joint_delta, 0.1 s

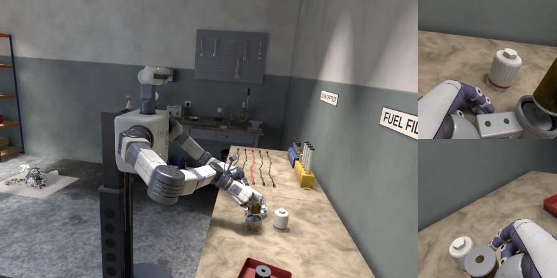R joints 83 51 -100 124 16 -75 158, 592 -162 1004, 60 49 -63, 63 -78 0, 26, tips 15 18 124, 15 73 125, 7 45 63, -10 43 56, -22 41 51. L joints 42 21 -59 92 33 -41 78, 596 -80 900, 0 -76 -65, -100 0 0, 42, tips 15 -18 124, 24 -75 126, 6 -75 125, -10 -40 66, -22 -39 60. Torso joints 713. Base. Camera 515 -1205 1531, -13 96 -26, 99 15 7

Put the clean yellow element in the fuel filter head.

R440497524485457505499484t501512498i501487498m500499501r500500500l500500500 L499500500499500502500499t500501500i500499500m500499500r500500500l500500500 T501
